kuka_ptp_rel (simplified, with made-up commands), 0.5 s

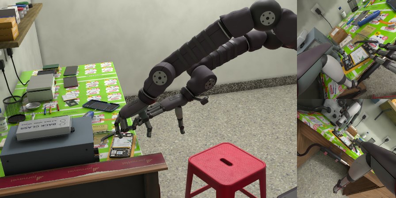R joints -25 88 30 40 110 -23 -155, 658 381 770, 18 16 -97, 71 67 24, 114, tips 15 -25 137, 27 159 110, 4 166 121, -18 161 111, -42 136 96. L joints 8 45 -24 75 -11 18 14, 698 542 826, -1 -1 -100, -88 -48 1, 56, tips 15 7 139, 15 -92 141, 7 -35 80, -9 -32 70, -22 -32 62. Torso joints 455. Camera 78 1417 1433, 49 -77 -40, -86 -51 -6

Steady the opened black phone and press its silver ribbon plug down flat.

R: PTP_REL {A1 0.01, A2 0.42, A3 0.19, A4 -0.57, A5 0.14, A6 0.20, A7 -0.53}
L: PTP_REL {A1 -0.43, A2 0.59, A3 -0.72, A4 -0.47, A5 0.03, A6 -0.09, A7 0.90}
L: GRIP(55.7)
